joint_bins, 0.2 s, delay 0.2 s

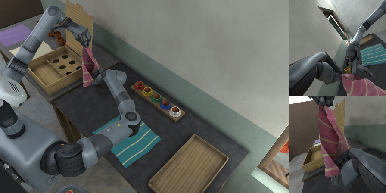R joints 73 31 -66 76 114 -39 22, 609 152 950, -46 63 -63, 81 59 -1, 32, tips 17 23 123, 26 71 124, 6 71 124, -15 71 121. L joints 71 52 -20 66 108 -92 -45, 664 212 1153, 7 -29 -95, -21 93 -30, 0, tips 15 -40 124, 24 -49 125, 6 -48 125, -13 -47 121. Torso joints 600. Base. Camera -137 -661 1945, 59 35 -73, 52 -86 0

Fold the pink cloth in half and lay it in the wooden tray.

128 130 128 131 128 128 130 62 128 130 128 128 125 129 128 126 128 128 125 128 128 128 128 128 128 128 128 0 128 128 128 128 128 128 128 128 128 128 128 128 128 128 128 128
